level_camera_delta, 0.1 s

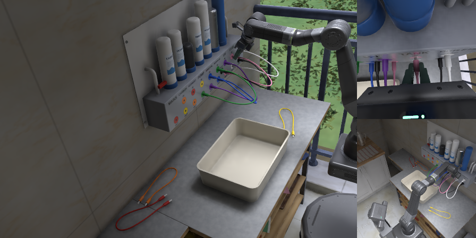R 198 809 1639, -41 87 28, 56 0 83, 12. Base. Camera 1992, -8 58 81, 99 13 0

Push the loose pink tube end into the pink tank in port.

R495499504501500502488 B500500500
